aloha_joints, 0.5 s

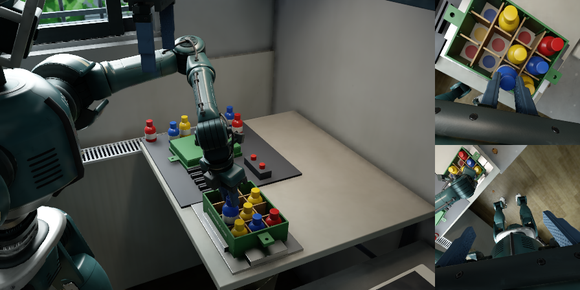R joints 158 6 -118 67 -23 107 -127, 351 -25 1410, 0 0 -100, 0 -100 0, 110. L joints 102 34 -112 110 81 -82 -54, 450 159 990, 18 21 -96, 76 -65 0, 23. Torso joints 455. Base. Camera 529 -637 1597, -12 86 -49, 99 13 -1
[1.776, 0.589, -1.947, 1.922, 1.414, -1.429, -0.943, 0.20, 2.762, 0.108, -2.065, 1.164, -0.400, 1.860, -2.223, 1.00, 0.455, 0.000, 0.000, 0.000]

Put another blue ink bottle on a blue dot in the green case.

[1.717, 0.567, -2.006, 1.901, 1.342, -1.361, -0.909, 0.16, 2.762, 0.107, -2.064, 1.162, -0.400, 1.861, -2.224, 1.00, 0.455, 0.000, 0.000, 0.000]
